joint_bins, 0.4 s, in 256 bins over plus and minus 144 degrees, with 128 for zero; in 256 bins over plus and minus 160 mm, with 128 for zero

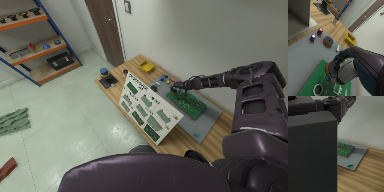R joints 90 39 -148 74 28 10 72, 546 -237 101, 0 1 -100, 77 64 1, 33, tips 13 16 104, 20 62 105, 6 62 105, -8 35 47, -18 35 43. Torso joints 798. Base. Camera 122 -2 705, 54 0 -84, 0 -100 0

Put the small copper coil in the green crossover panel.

124 126 131 121 118 131 136 58 128 128 128 128 128 128 128 128 128 128 128 128 128 128 128 129 128 128 128
